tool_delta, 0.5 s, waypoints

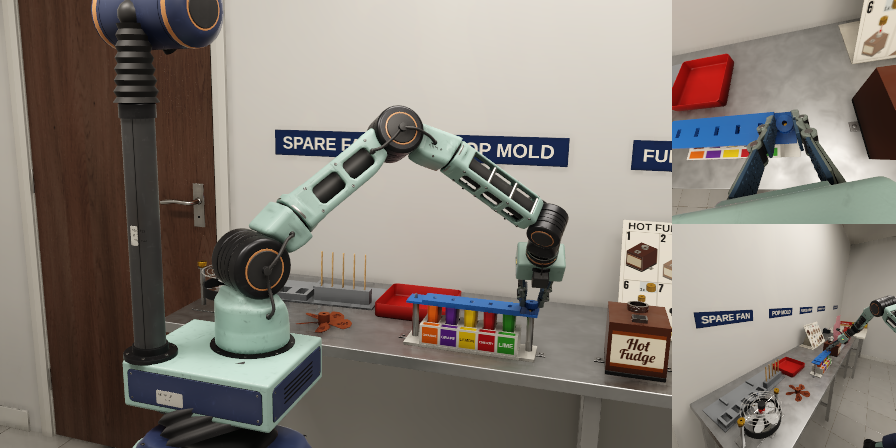R 448 478 1476, 13 74 66, 98 0 -19, 27. Base. Camera 615, 0 20 98, 100 0 0

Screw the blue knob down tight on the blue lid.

R500500501500497500511
